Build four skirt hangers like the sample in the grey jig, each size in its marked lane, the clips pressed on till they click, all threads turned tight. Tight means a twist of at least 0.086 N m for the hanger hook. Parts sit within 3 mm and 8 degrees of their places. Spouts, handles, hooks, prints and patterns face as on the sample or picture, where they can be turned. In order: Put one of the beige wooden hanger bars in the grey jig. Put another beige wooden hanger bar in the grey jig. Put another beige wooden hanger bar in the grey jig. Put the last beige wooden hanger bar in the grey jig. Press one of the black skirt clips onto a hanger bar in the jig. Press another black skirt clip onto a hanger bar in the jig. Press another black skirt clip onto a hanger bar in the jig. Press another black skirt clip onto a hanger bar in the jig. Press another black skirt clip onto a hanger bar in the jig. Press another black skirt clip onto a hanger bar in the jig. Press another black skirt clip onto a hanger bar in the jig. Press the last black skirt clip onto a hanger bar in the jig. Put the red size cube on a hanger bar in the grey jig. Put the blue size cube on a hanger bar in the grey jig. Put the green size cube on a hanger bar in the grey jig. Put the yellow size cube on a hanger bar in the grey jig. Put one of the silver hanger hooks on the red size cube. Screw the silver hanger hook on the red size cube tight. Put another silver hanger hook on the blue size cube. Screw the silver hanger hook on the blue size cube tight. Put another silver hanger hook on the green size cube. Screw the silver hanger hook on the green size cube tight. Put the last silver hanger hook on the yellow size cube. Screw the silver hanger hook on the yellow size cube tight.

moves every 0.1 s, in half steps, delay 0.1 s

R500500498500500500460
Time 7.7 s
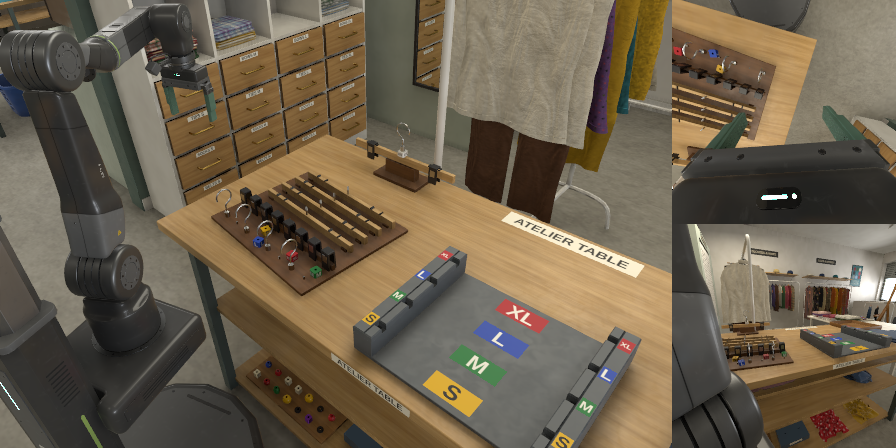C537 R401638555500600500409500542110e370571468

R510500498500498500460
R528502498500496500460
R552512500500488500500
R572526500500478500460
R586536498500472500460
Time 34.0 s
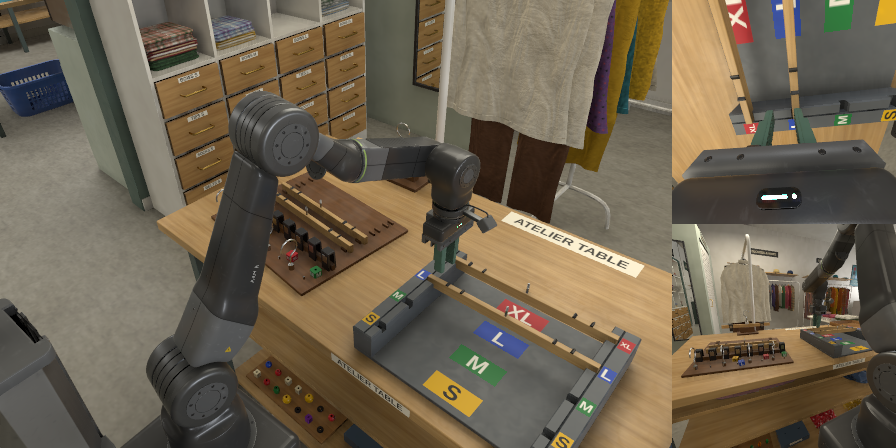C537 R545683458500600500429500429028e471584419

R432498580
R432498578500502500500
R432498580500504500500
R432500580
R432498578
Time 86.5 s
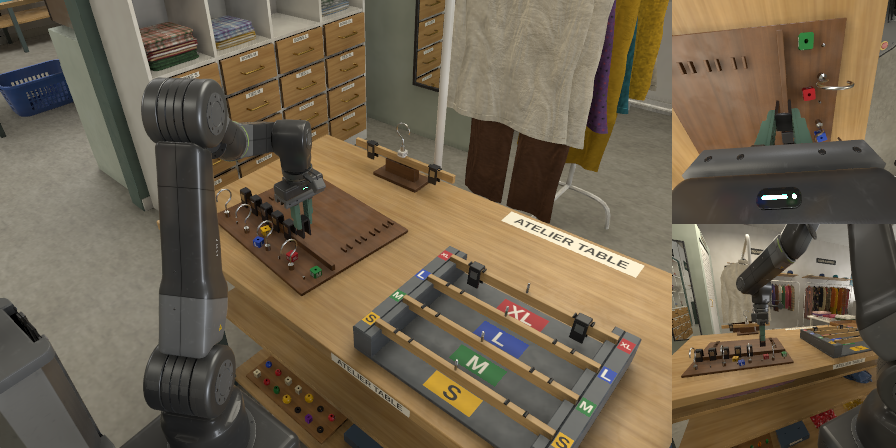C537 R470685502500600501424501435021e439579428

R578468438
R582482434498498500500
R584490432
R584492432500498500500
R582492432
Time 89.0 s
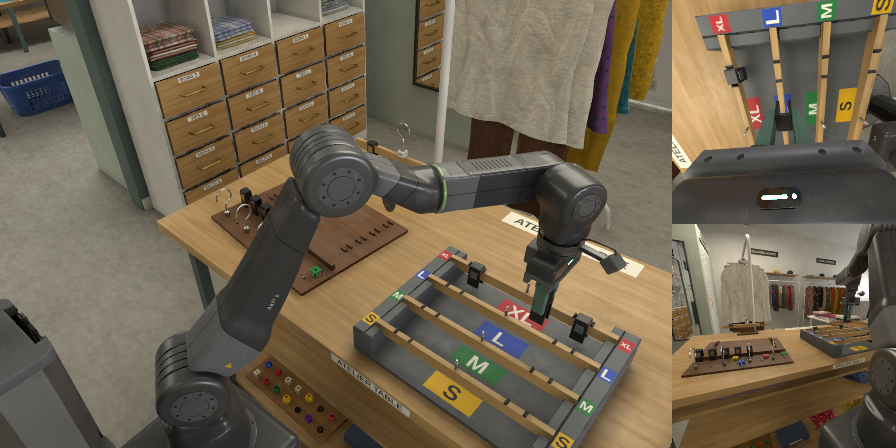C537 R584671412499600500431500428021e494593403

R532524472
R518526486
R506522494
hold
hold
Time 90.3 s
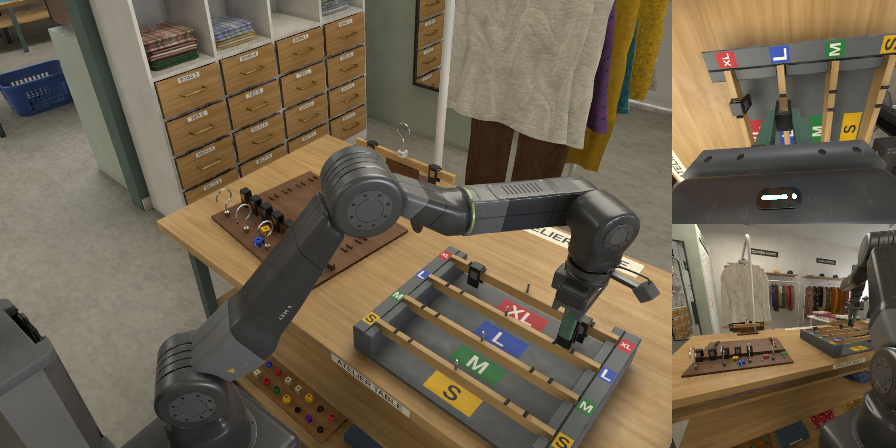C537 R593678405500600500431500427021e502599401

hold
R498510498
R498522498
R498528500
R498530500
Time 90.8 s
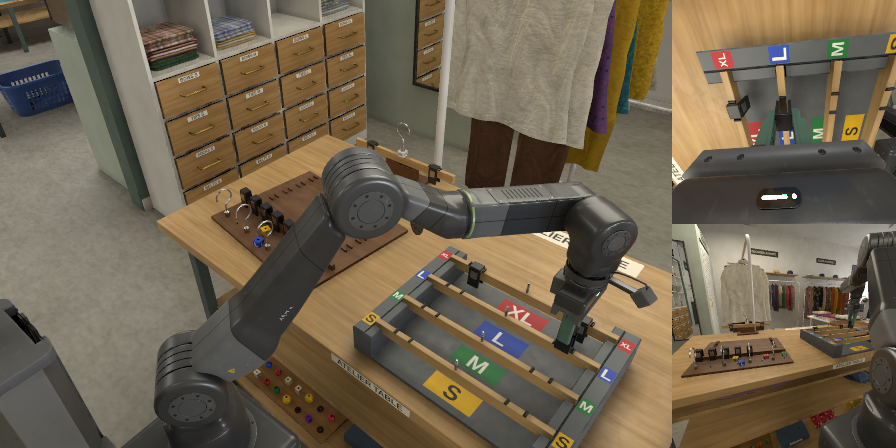C537 R593682405500600500431500427021e503600401

R498532500
R498532500
R496530500
R496526500
R498522500
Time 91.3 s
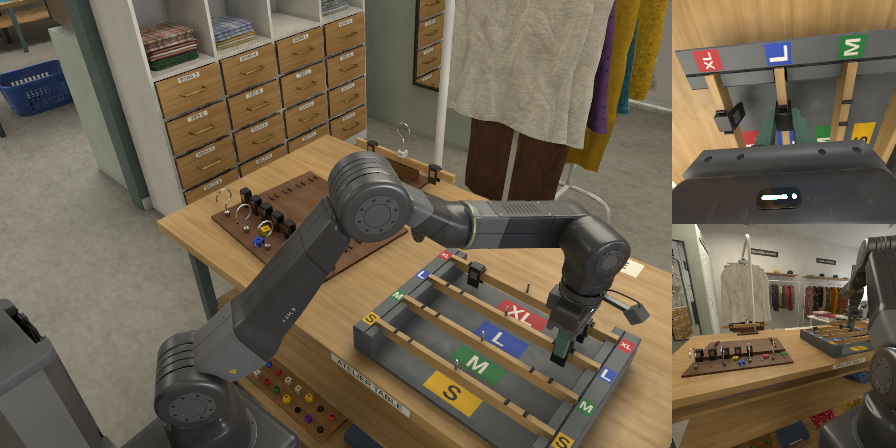C537 R593691405500600500431500427021e505602402

R498520500
R498524500
R498530500
R498532500
hold
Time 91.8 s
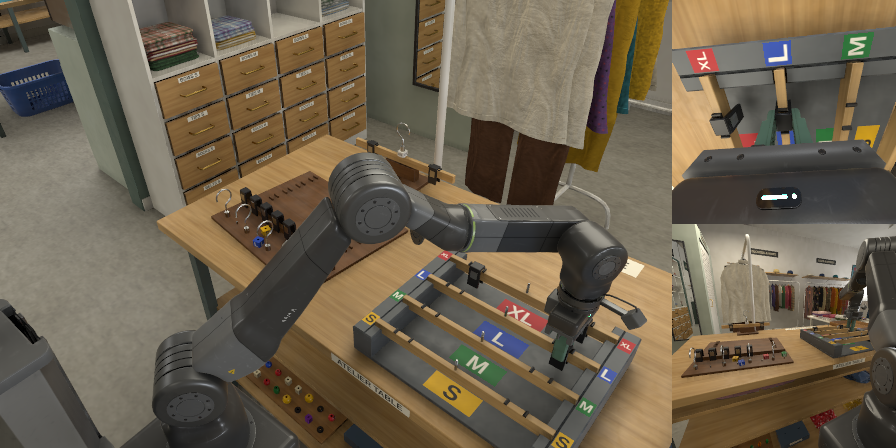C537 R593693405501600500431501427021e506602402

hold
R498514500
R498502500500500502517
R498500500
R498500500500500500500
hold
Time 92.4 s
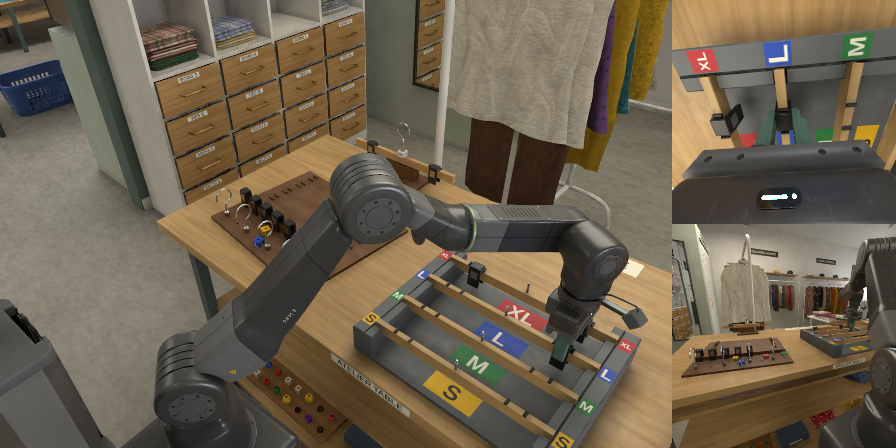C537 R593693405500600500431500427021e506603402

hold
hold
hold
hold
hold
R498476500
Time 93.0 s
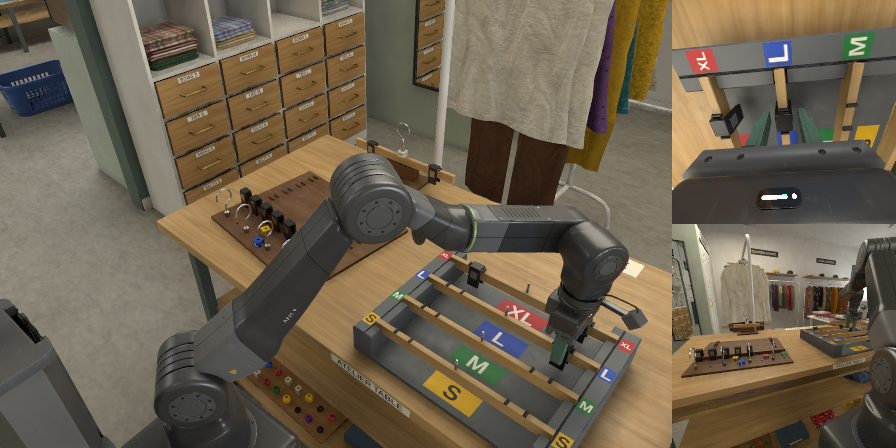C537 R593693405500600500431500427038e506602402

R496456500
R486446508
R472448520
R450456540500502500500
R428470556
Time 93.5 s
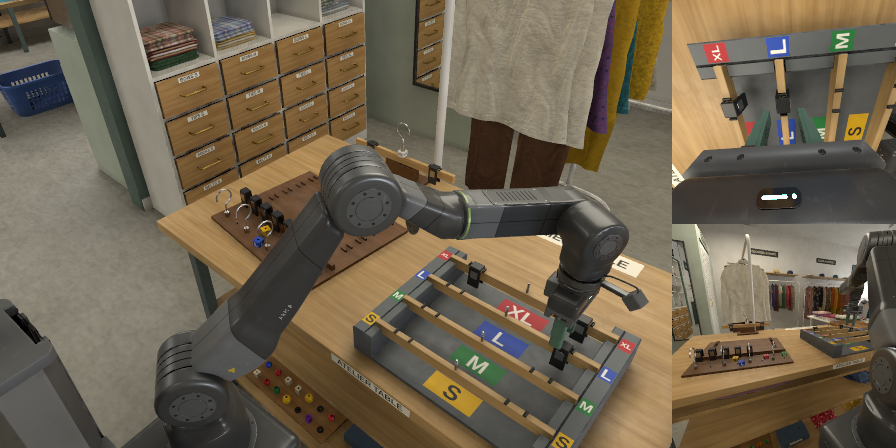C537 R590683407500600500431500427038e501598402

R418484564
R416494566500502500500
R414500568
R414500568500502500500
R416500566
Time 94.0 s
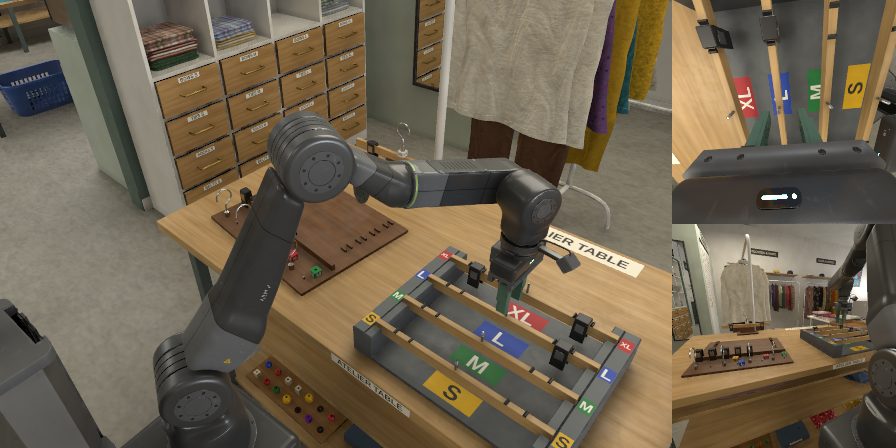C537 R569679425500600500430500429038e484587407

R414500566500502500500
R414500566
R416500566
R416500566502502502500
R416500566
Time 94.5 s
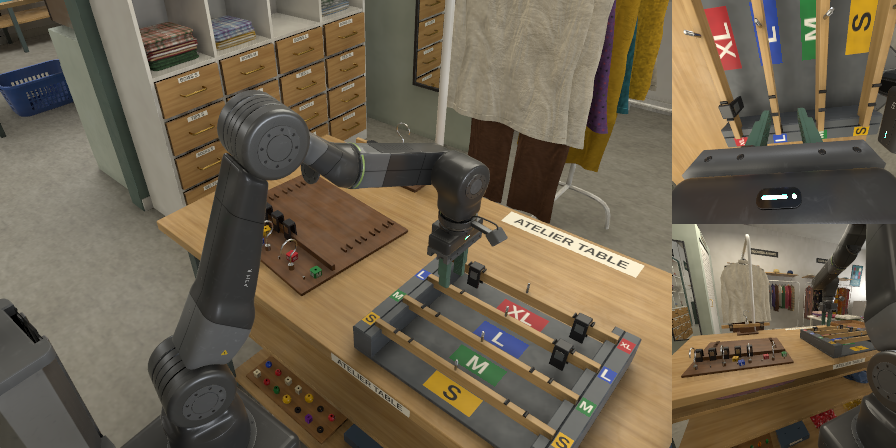C537 R546679444501600500429500430038e469580411

R416500566500502500500
R414500566500502500500
R414500566
R416500566500502502500
R418502566
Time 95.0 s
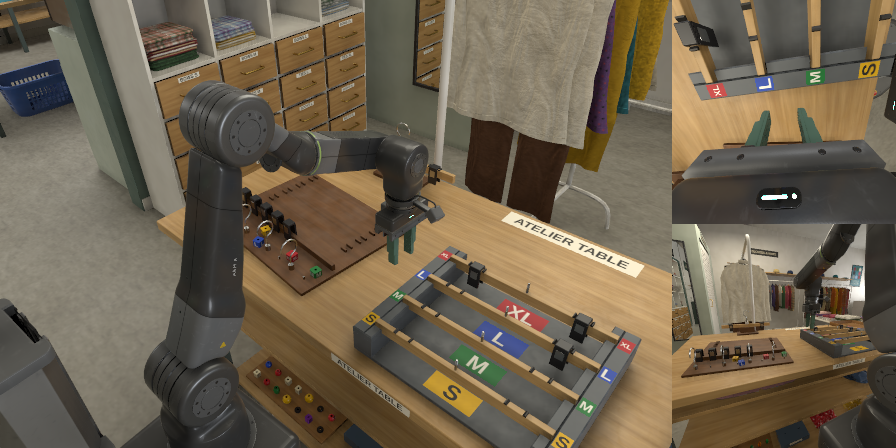C537 R522680463501600500428500431038e457577414

R418502566502502500500
R416500564502502500500
R416500564
R416500566500502500500
R416500566
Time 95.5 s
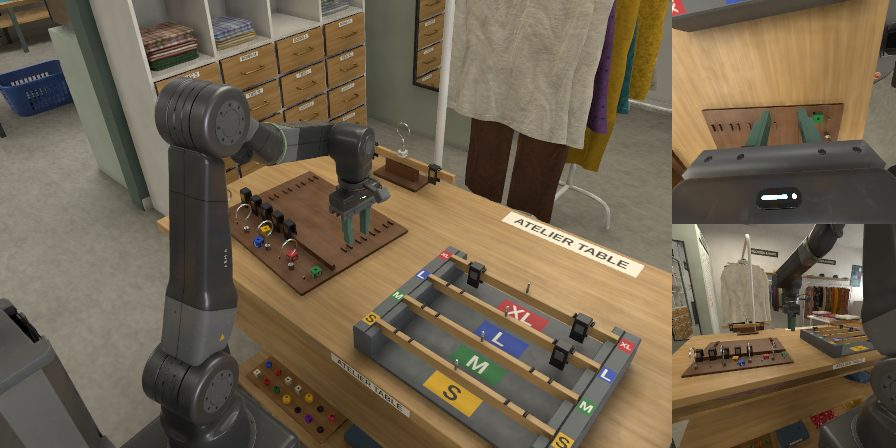C537 R499680481501600500427500432038e448577419

R418502564502502502500
R418502564502502502500
R418502566
R420504564
R426510558500502500500
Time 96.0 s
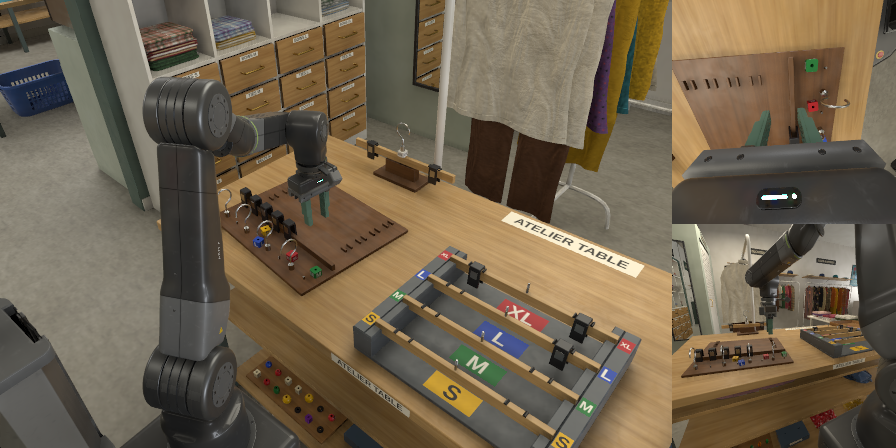C537 R476681500501600500425500434038e441579427

R436512550
R450520538
R464526526502502502500
R480524514
R492520506
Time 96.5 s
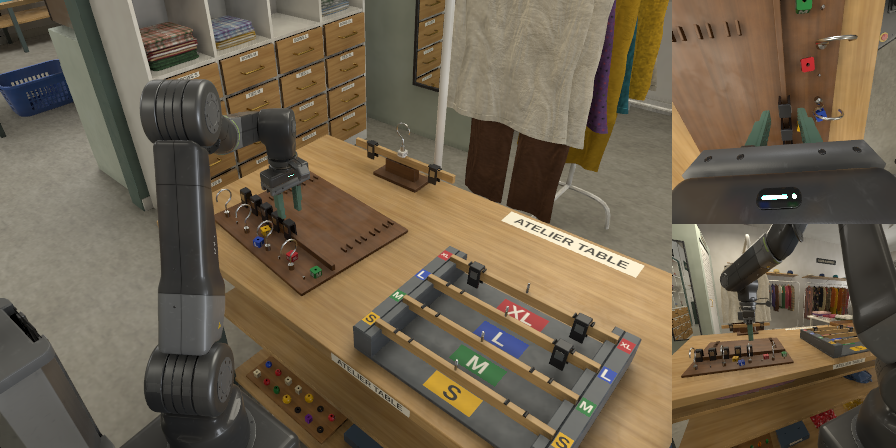C537 R460686513501600500424500435038e436583436

R498512500
hold
hold
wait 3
R502498496
hold
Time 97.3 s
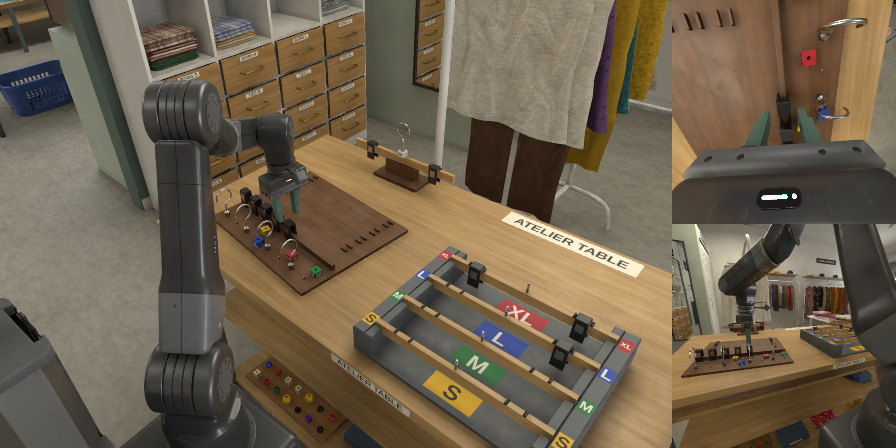C537 R459689514500600500424500435038e435584438

hold
hold
R500512498
R500526498
R500530498
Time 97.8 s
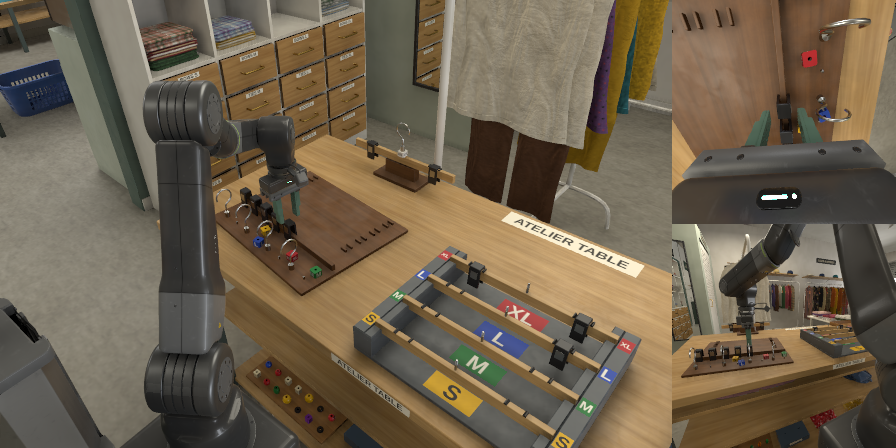C537 R459691514500600500424500435038e436584438

R500528498
R500526496
R500520498
R500510498
hold
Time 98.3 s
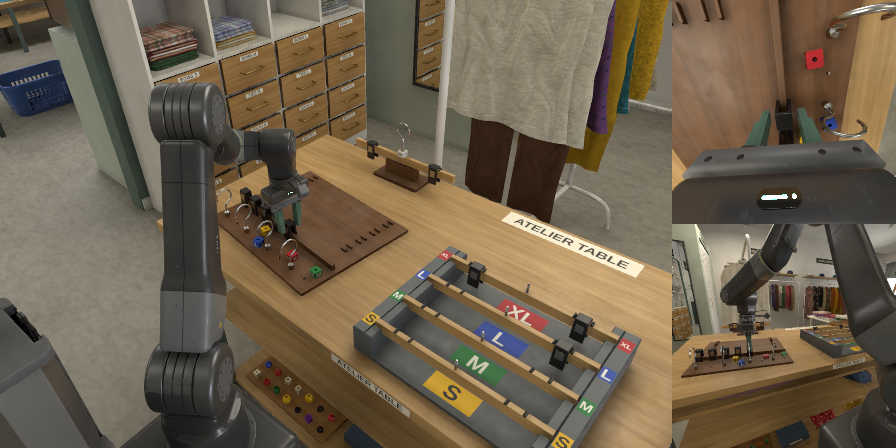C537 R459698514500600500424500435038e436586442

hold
R500498496500500500462
hold
R500498498
hold
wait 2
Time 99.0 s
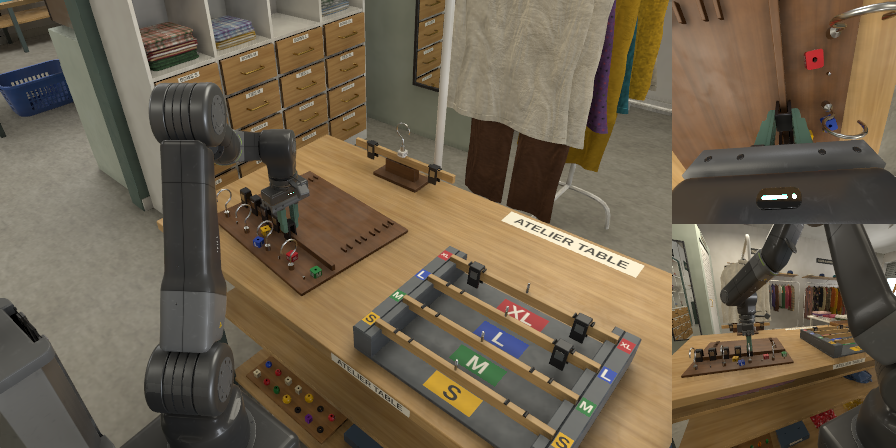C537 R459698514500600500424500435021e436586442

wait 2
R500482498
R502464496
R512462488
R526466478
R550472460500498500500
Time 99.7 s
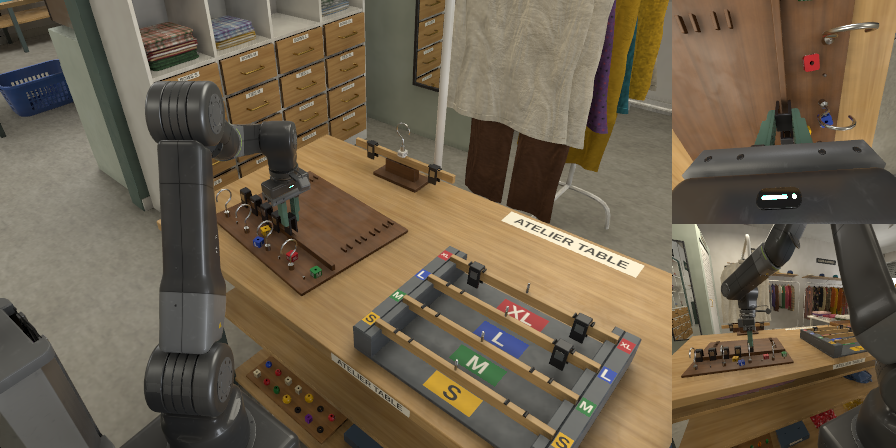C537 R461692513500600500424500435021e436584439

R574474444
R584478436500498500500
R584480434
R584484434498498498500
R586482434498496498500
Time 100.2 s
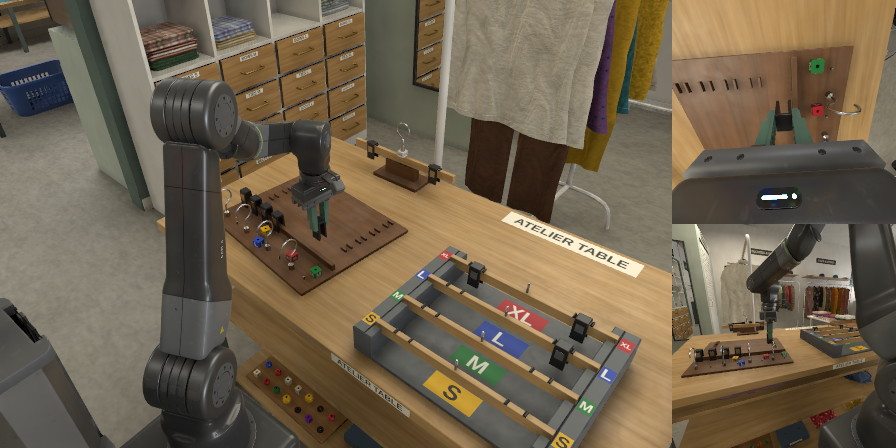C537 R482686497500600500425500434021e443580428

R586482434500496500500
R584482434
R584484436500498498500
R584484436500496498500
R584482436
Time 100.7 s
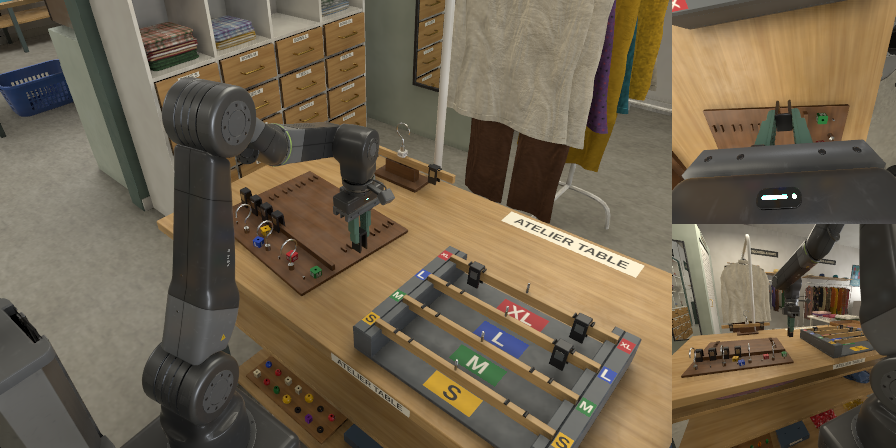C537 R506682479500600500427500431021e450578420

R584482434498498500500
R584482436
R584484436500496498500
R584484436500496498500
R582484436
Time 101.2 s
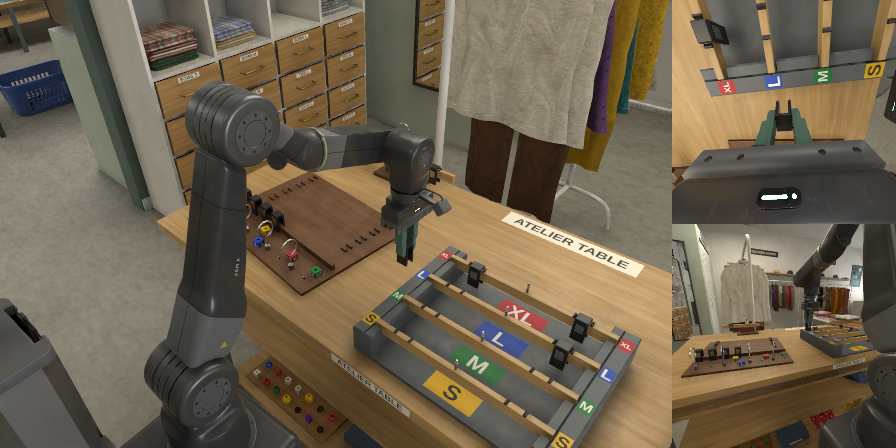C537 R530677461500600500430500429021e459578415

R576488442500498500500
R568492448
R554500458500498498500
R542506466
R526510478
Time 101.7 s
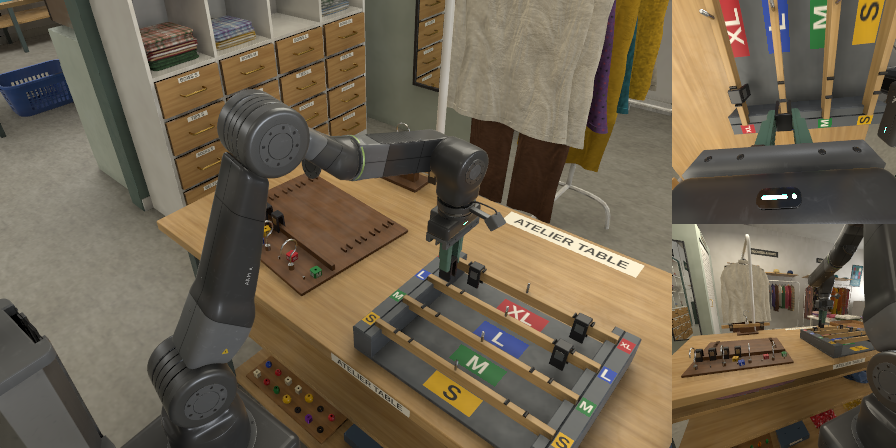C537 R549676447500600500431500428021e470581413

R514514488
R504508496500498500500
hold
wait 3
R496498500
hold
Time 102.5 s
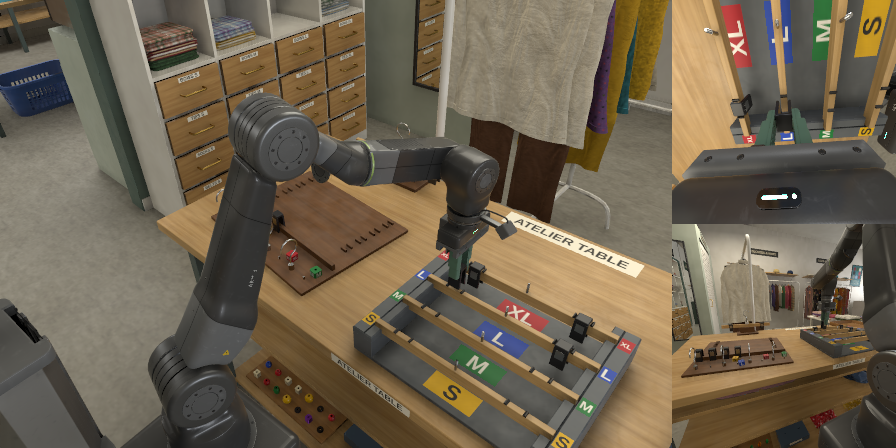C537 R552678445500600500431500427021e473583413

R496498500
hold
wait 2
R498510500
R498522500
R498528498
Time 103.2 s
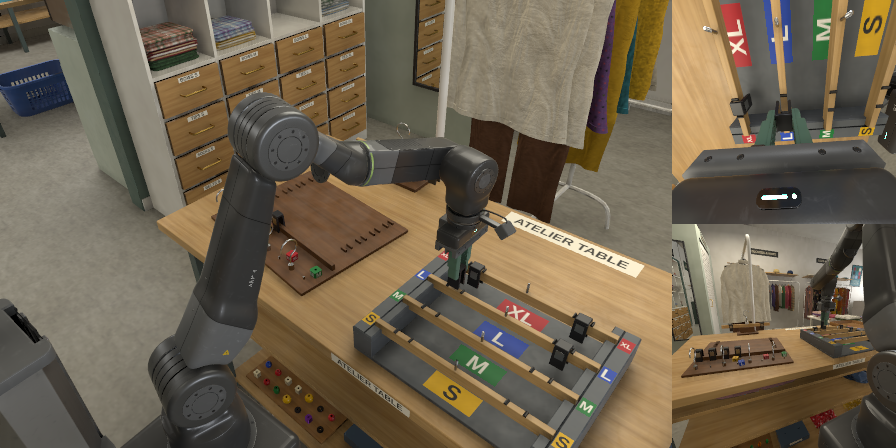C537 R551679445500600500431500427021e473583413

R498530498500502498500
R496532498
R496532500
R498530500
R498526500
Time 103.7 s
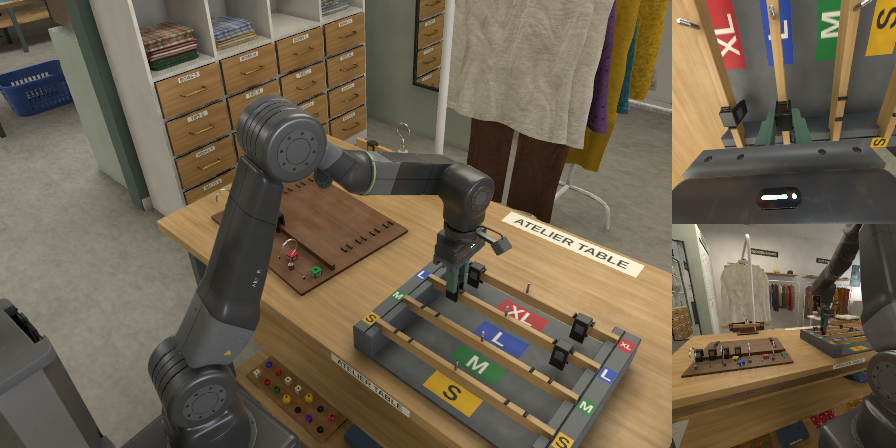C537 R551688445501600500431501428021e476584415

R498522498
R498520498
R498520500
R498526500
R498528500498500502500
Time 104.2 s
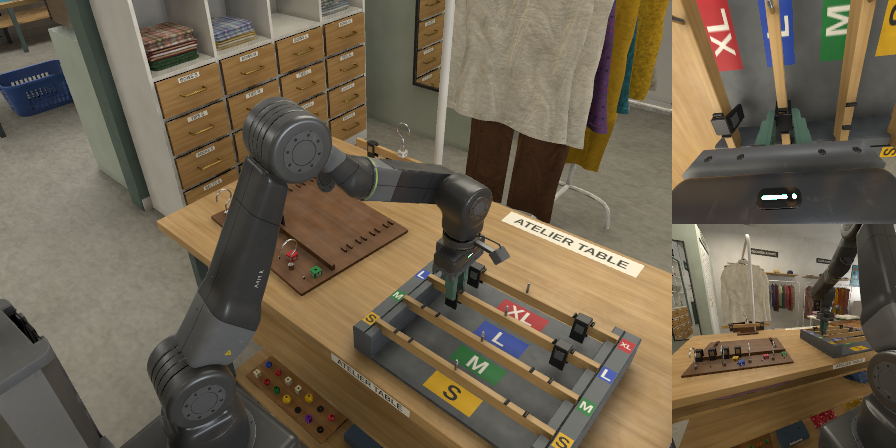C537 R551693445501600501431501428021e478586416

hold
hold
R498514498
R498502498500500500517
R498500500
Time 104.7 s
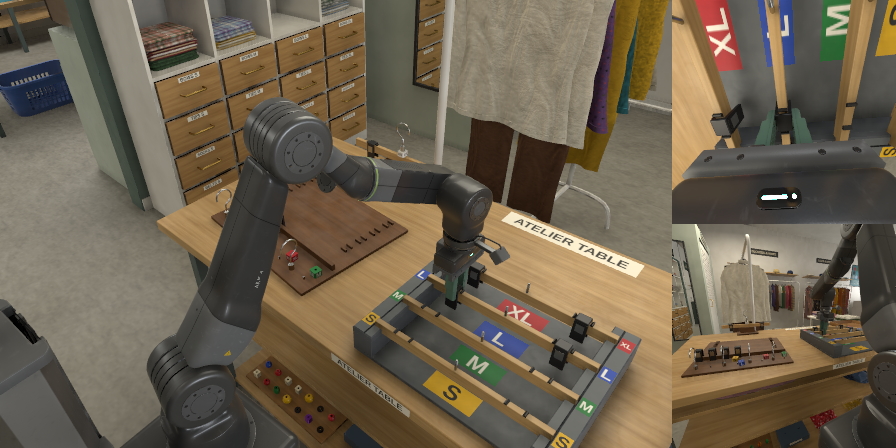C537 R551693445501600500431501428021e478586416

hold
hold
hold
hold
R498478498
R496458500
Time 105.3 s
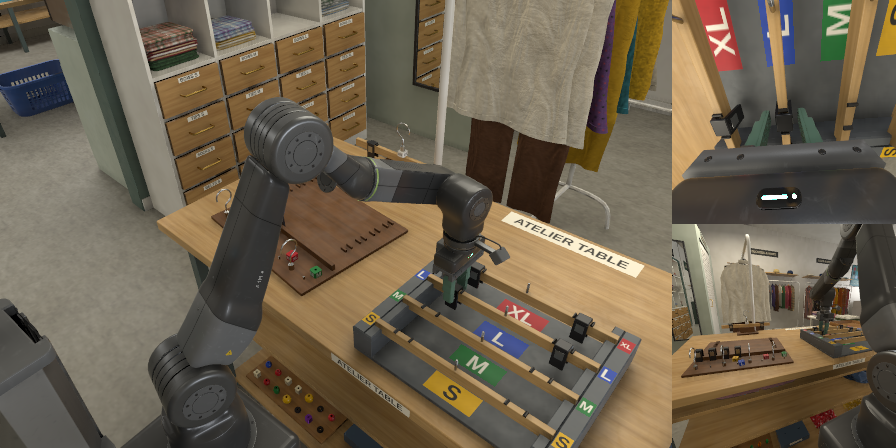C537 R551693445501600500431501428038e478586416

R484452508
R470458522
R446468542
R424482558498502500500
R414490564
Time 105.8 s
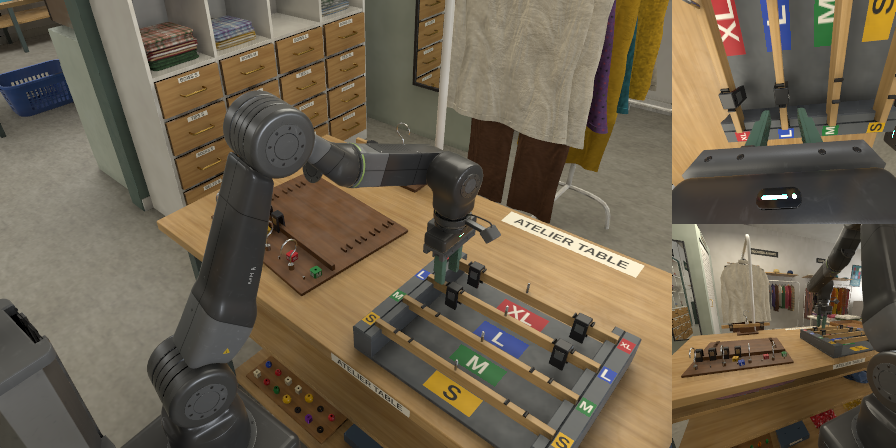C537 R545683450501600500431501428038e470582415

R412496566500502502500
R412498566502504502500
R412498566
R414498566500502500500
R414500566500502500500
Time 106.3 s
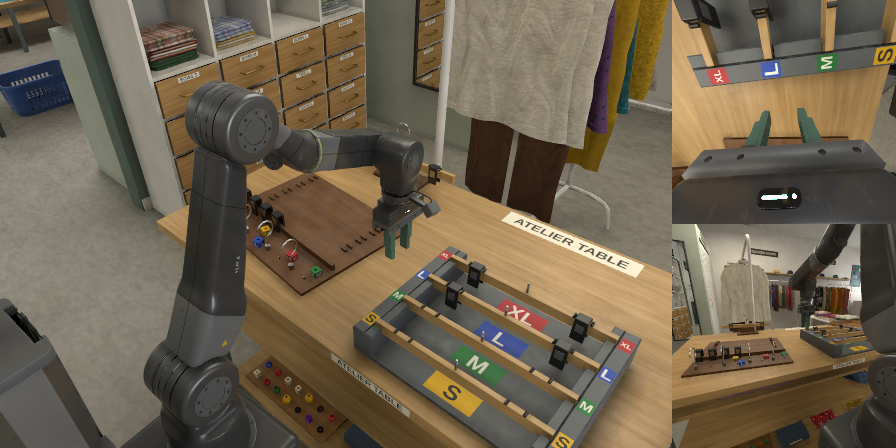C537 R521681469500600500429500430038e457579418

R414500566
R414498564502502500500
R414498564502504500500
R414498566
R414500566500502502500
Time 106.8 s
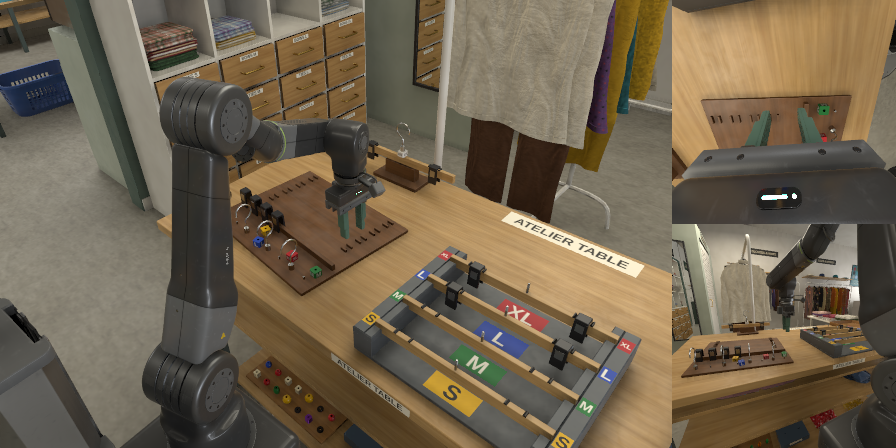C537 R497681488501600500427501431038e448578423

R414500564500502502500
R414500564
R414498566502502500500
R414500566500504500500
R416502562
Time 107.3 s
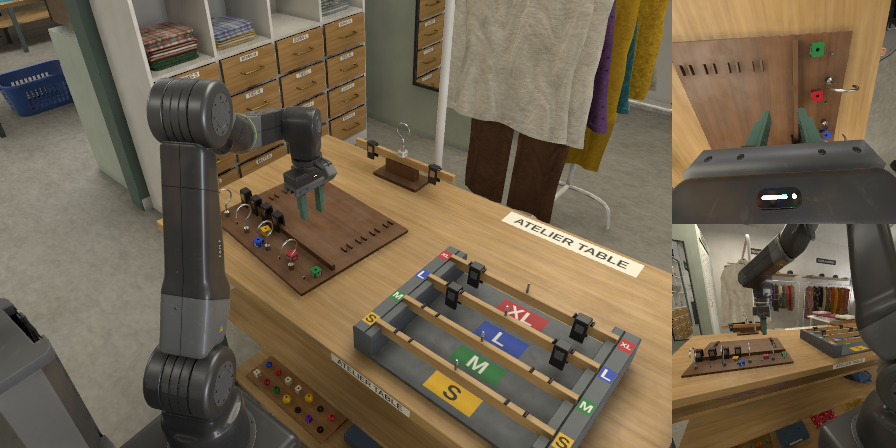C537 R473681507501600500426501433038e440581431

R424506558502502502500
R434510550502502502500
R448520538
R462526528
R478524516
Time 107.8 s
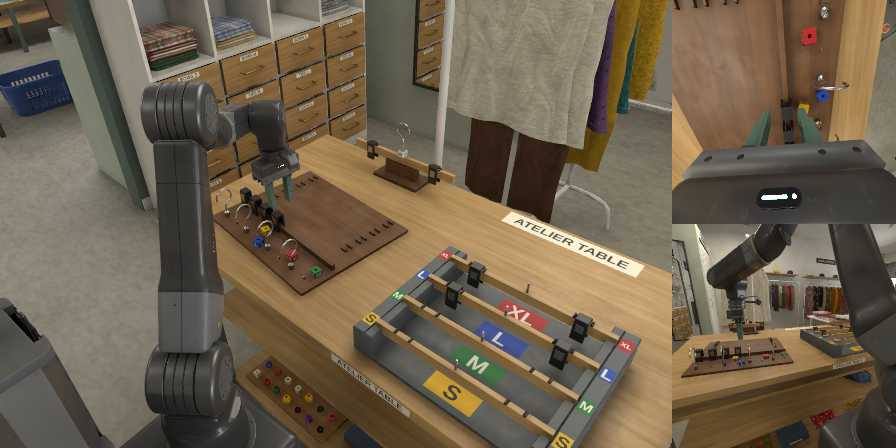C537 R452685523501600499424500434038e432587443

R490520506500502500500
R498510500
R500502498
hold
hold
hold
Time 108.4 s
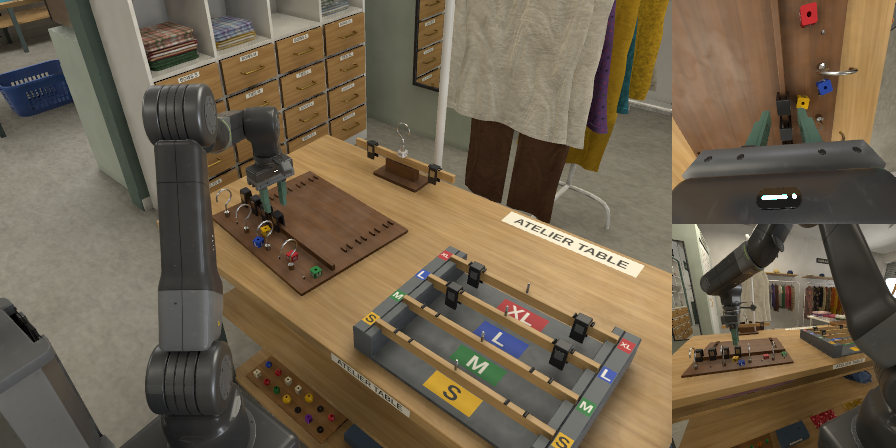C537 R450689525501600499424500435038e432588445

hold
R504498494
hold
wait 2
R500510496502500500500
R502522494
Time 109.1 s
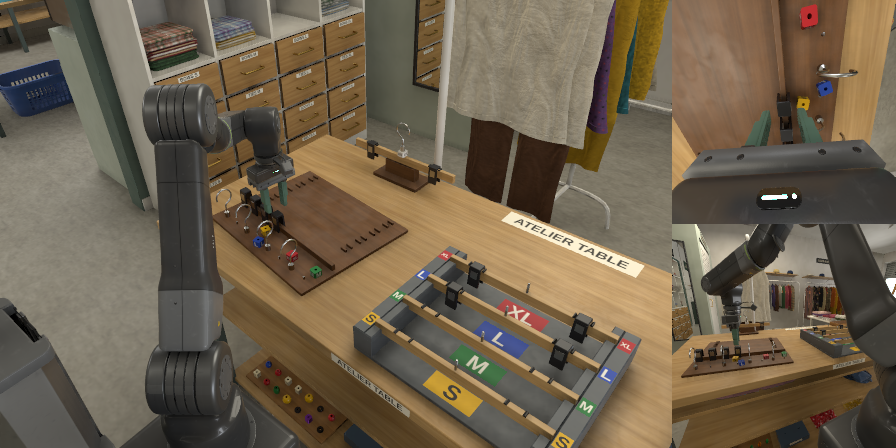C537 R450689524501600499424500435038e432588445

R502530496
R500530498
R500526498
R500520496
R500510496
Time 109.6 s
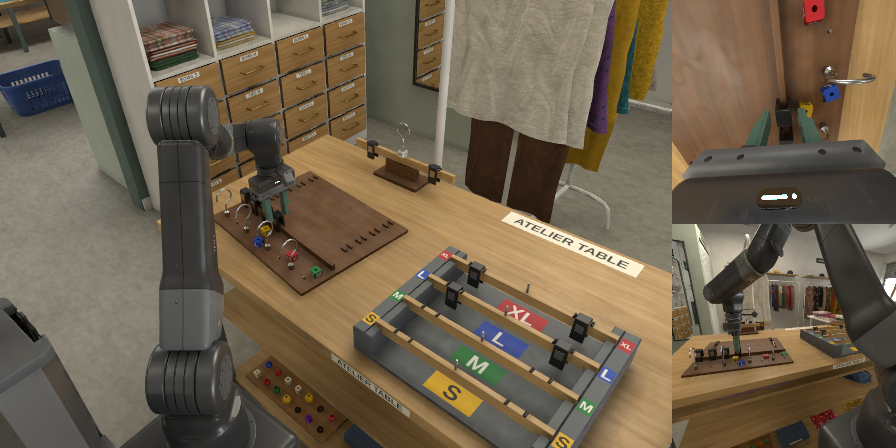C537 R451697524501600500424500435038e432590447

R500502498
hold
R500498498500500502462
hold
hold
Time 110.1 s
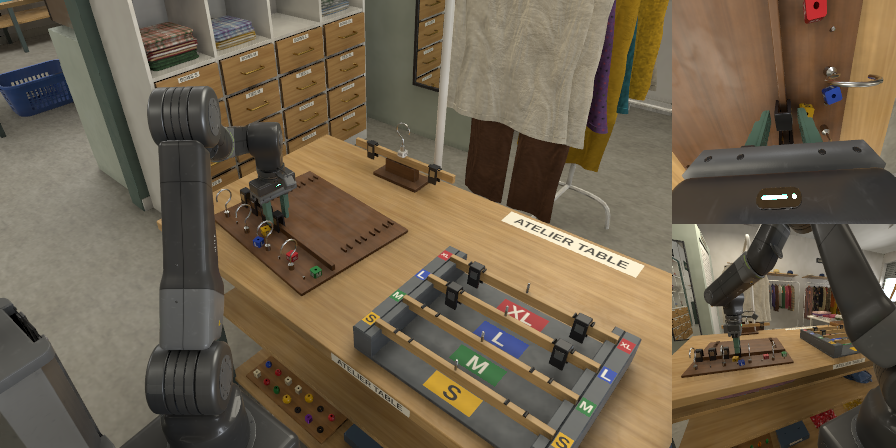C537 R451699524500600500424500435038e432590448

hold
hold
hold
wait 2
R502476496
R502454496
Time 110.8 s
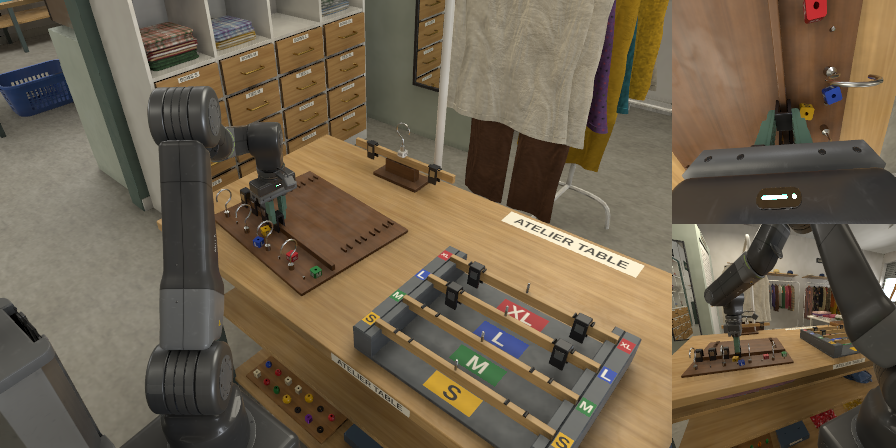C537 R450699524500600500424500435021e432590448

R510432486
R522420474500498500500
R542428454
R558448438
R570468426500498500500
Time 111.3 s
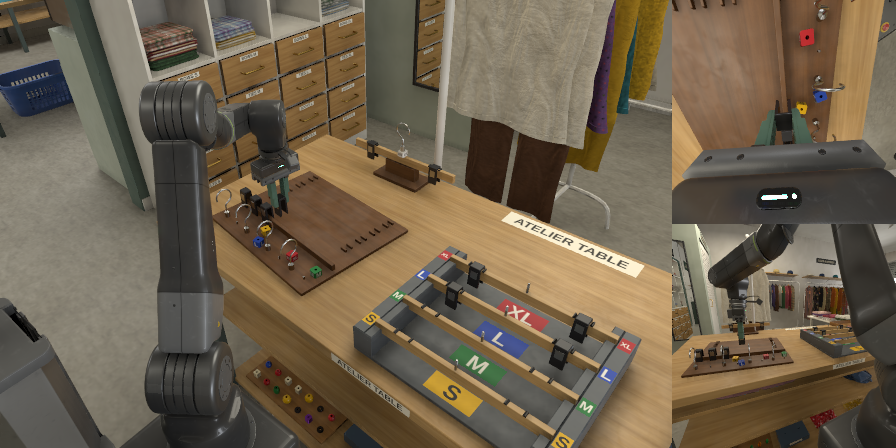C537 R456682518500600500424500434021e434583437

R574482422
R574490420500498498500
R574494420
R574494420
R574494422500498500500
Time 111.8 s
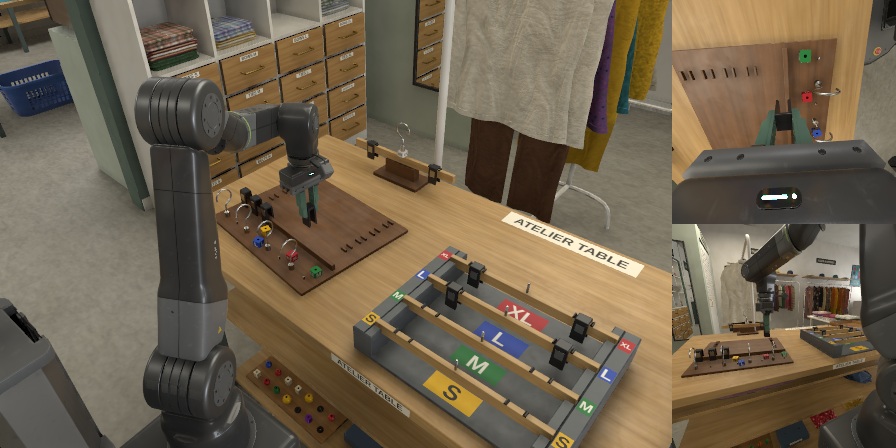C537 R478677495500600501425500433021e441576420

R572494422
R572494420
R574492420498498498500
R574492422
R574494422
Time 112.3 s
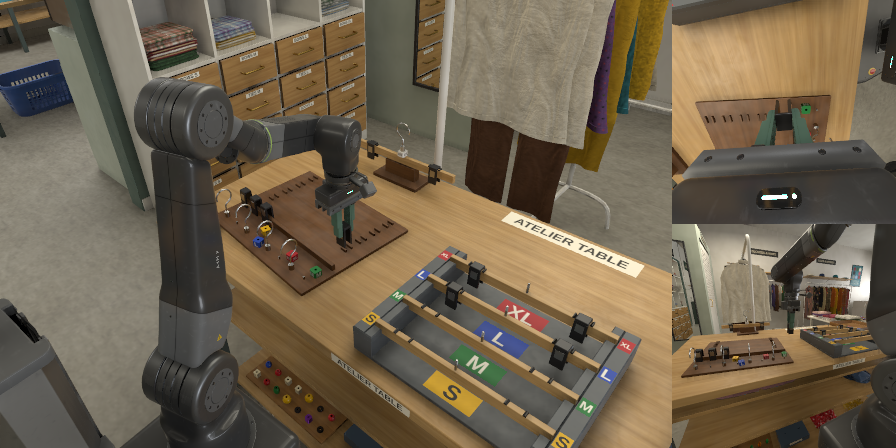C537 R499675473500600501427500432021e445574410

R574494422500498500500
R572494422
R572494422
R574494422498498498500
R574494422
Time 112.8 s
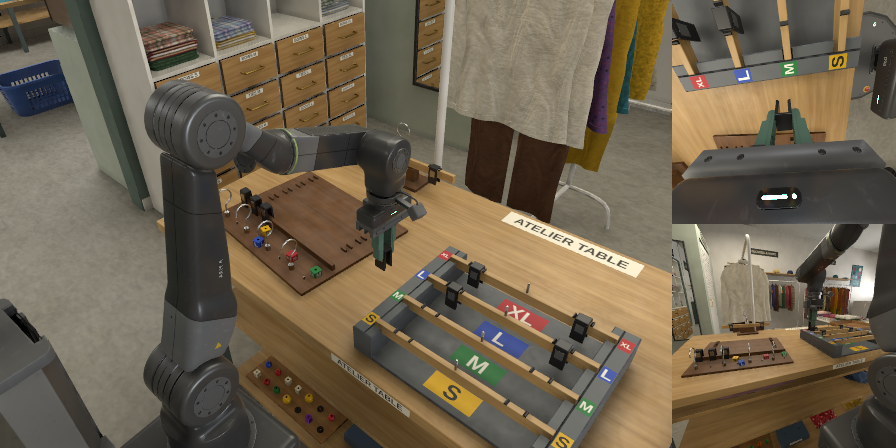C537 R517674454499600501427500431021e450574406

R574494422500498498500
R574494422500498500500
R572494422
R572494422498498498500
R572494422
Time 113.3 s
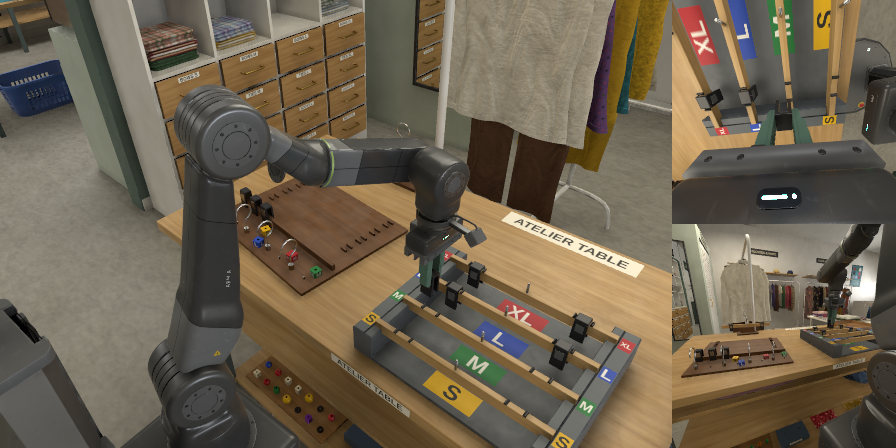C537 R538672432499600501429500430021e459575402

R572492422
R574494424500498500500
R572494424
R572496422
R570496424500498498500
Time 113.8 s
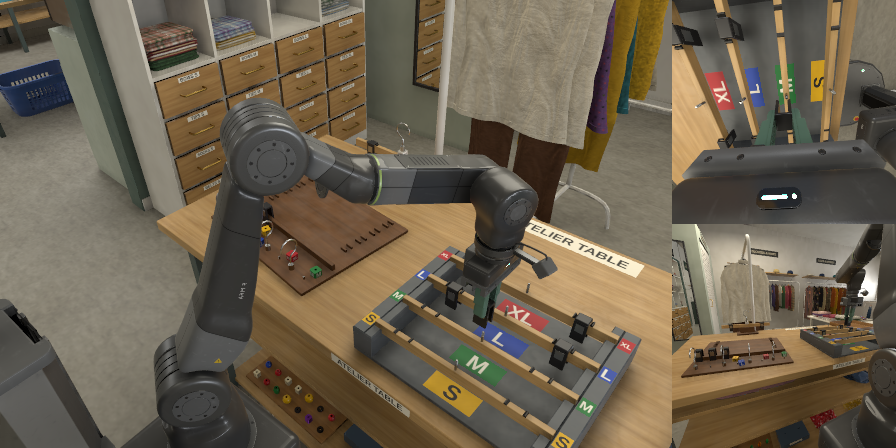C537 R559671410499600501430500429021e473580399

R564504432
R554510440
R542520454
R528526466
R514526480498498500500
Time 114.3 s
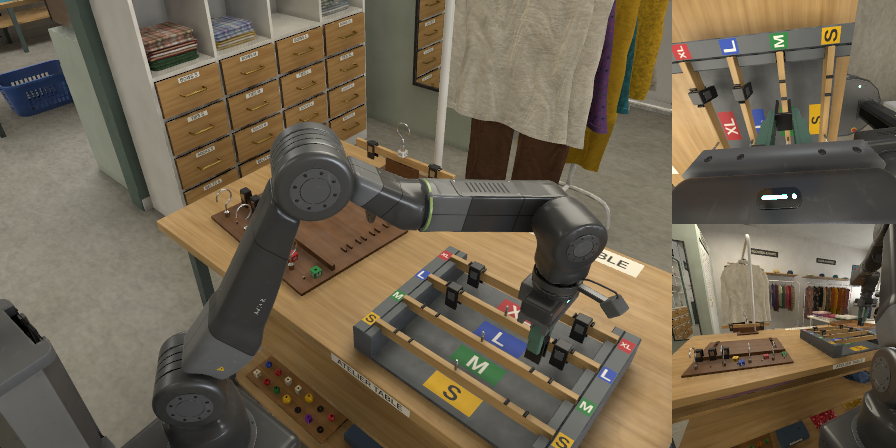C537 R576673392500600501431500428021e487587394

R506520492
R500512500
hold
hold
hold
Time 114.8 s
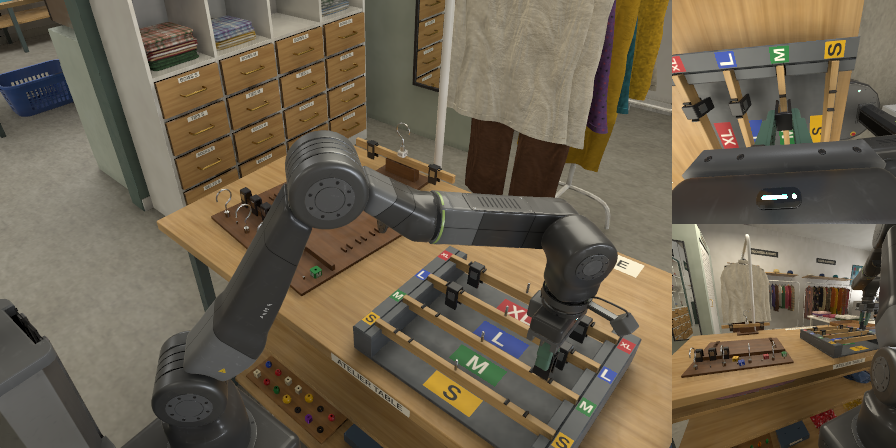C537 R578678390500600500431500427021e491589394

hold
hold
R494498502
hold
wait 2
R498508500
